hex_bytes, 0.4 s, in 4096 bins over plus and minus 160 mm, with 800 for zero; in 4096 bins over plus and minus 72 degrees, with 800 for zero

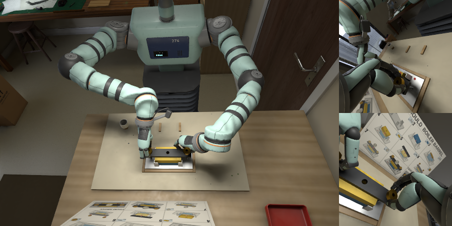R -126 703 339, 0 100 0, -25 0 -97, 24, tips 10 20 104, 20 57 105, 6 56 105. L 18 701 338, 0 100 0, 91 1 -41, 22, tips 16 -22 104, 22 -54 105, 5 -59 105. Base. Camera 1683, -5 81 59, 100 7 0

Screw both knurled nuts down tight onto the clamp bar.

7FA7FF8038067FE3C89E18087C67F68058268007FD83C7F680D7FE8007F980F3C89A57F485E80C8017BE8017FC7C47FF800800800
